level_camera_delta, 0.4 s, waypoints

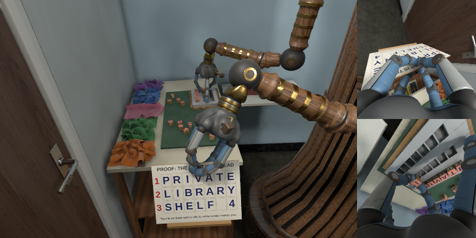R 109 634 1286, -14 98 16, -99 -14 -3, 19, tips 0 -19 179, 137 0 165, 0 20 179, -137 0 165. L 11 456 432, -50 76 -41, -61 -65 -46, 4, tips 0 12 175, 11 0 175, 0 -12 176, -11 -1 176. Base. Camera 1484, -5 55 83, 100 8 0

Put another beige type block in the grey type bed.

R503504498500500500485t500502499i499500501m500497499r500500500 L500499500500500500496t495479485i465481469m517538465r534515470 B500500500
